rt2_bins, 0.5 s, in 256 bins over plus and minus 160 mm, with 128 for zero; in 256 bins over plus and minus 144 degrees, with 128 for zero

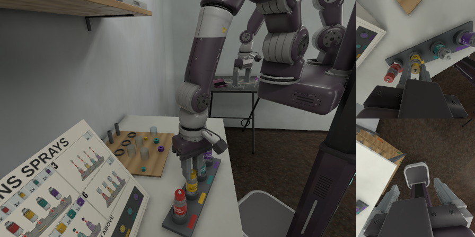R 349 -28 1019, 0 0 -100, 0 -100 0, 94. L 69 567 920, 0 1 -100, -12 -99 -1, 24. Base. Camera -230 824 1284, 73 -53 -44, -60 -80 -3

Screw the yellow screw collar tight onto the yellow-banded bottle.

0 128 128 128 128 128 128 0 128 128 128 128 128 160 150 128 128 128
